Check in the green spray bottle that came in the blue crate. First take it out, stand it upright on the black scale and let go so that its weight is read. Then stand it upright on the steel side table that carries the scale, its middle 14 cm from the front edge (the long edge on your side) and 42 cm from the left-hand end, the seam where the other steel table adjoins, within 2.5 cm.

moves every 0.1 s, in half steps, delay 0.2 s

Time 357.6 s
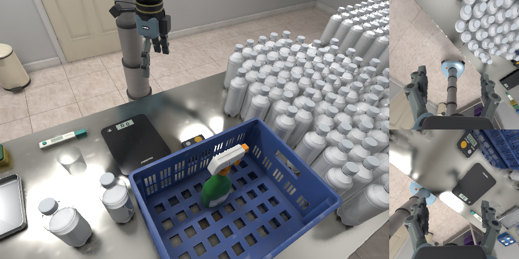C550 R476596389500600501476500403104e399520392 L575553498500600500477500403104e511512544

hold
R514492488498500493500
R538478466497500484500
R558466443493500475500 L499498502
R568462431493500470500
R568456423491500468500
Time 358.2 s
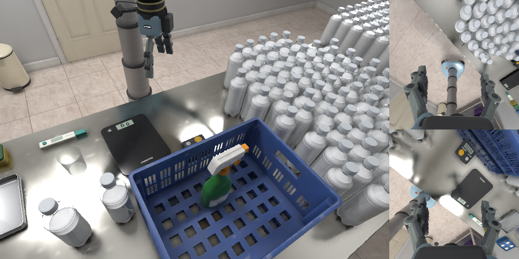C550 R481594385507600499476501403104e399522392 L575553498500600500477500403104e511511544

R567454421491500463500
R561450414489500463500
R555448413489500463500
R547444410491500463500
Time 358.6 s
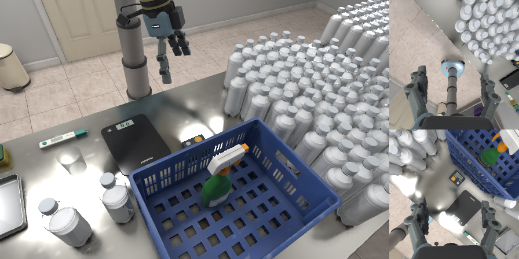C550 R495585369529595494477501403104e401529393 L575553498500600500477500403104e511512544

R540444406491500463500
R531442403489502463500
R522440404489502463500
R514436404489500463500
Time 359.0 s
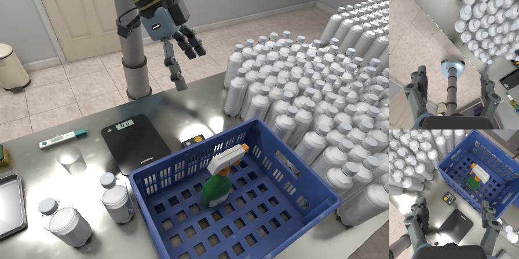C550 R504574350552585489477501403104e403530392 L575553498500600500477500403104e511512544

R506438403491500463500
R501442406492502466500
R496446413491502470500
R494462439492502479500
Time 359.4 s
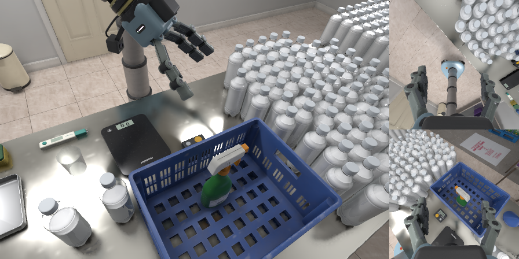C550 R506562331571569484477501403104e405530392 L575553498500600500477499403104e511512544

R496482472
hold
R500498500
hold
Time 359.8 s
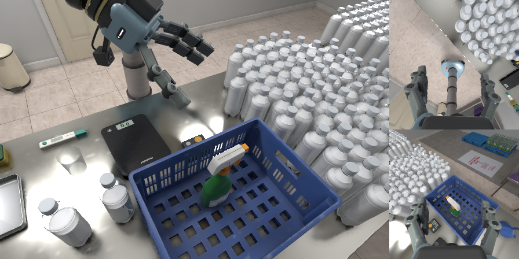C550 R505556321578559481477500403104e410533392 L575553498500600500477500403104e511512544

hold
R500502500 L498502499
R499512502e500514500 L497512501e500514500
R499526502e498528499 L499526502e500528500
R499540502e498540499 L499542502e500542500
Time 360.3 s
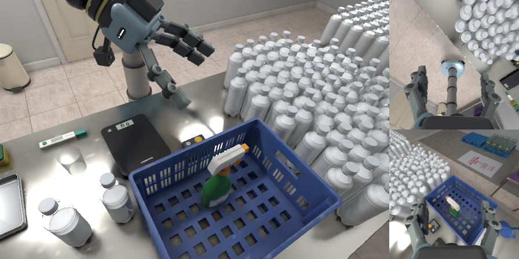C550 R505556321578559481476500403104e410533393 L575553498500600500477500403104e511512544

R500548500e500544500 L500550500e500552500
R500552500e500546500 L500554500e500556500
R499548502e500544500 L499548502e500552500
R497542501e498542499 L499542502e500546500
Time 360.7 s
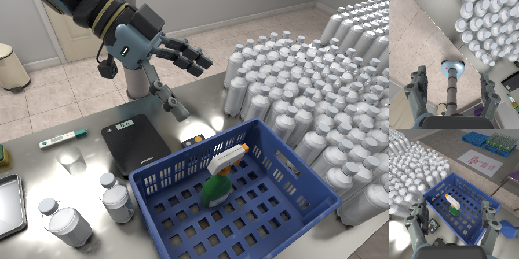C550 R505564321578559481476500403104e410540393 L575561498500600500477500403104e511520543

R497540501e498542499 L499542502e500544500
R498542499e500544500 L500542500e500544500
R500542500e500544500 L500544500e500544500
R500542500e500544500 L500544500e500544500
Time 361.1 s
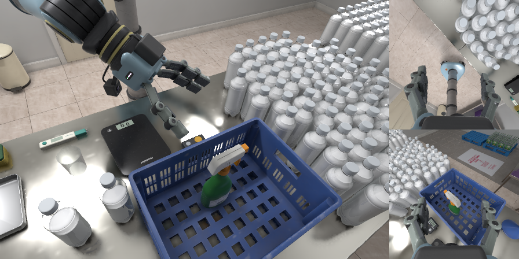C550 R505574321578559481476500403104e409549393 L575571498500600500477500403104e512530543

R499542502e500544500 L499546502e500546500
R499546502e498544499 L499548502e502548501
R499544502e498542499 L499546502e502544501
R499540502e498540499 L500544500500500500500e502542501
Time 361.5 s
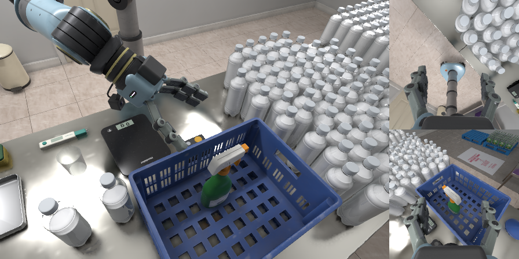C550 R505583321578559481476500403104e410558392 L575580498500600500477500403104e512540543

R499534502e498540499 L499540502e502540501
R499528502e501536498 L497532501e502534501
R500514500e501522498 L499516502500500500500
hold
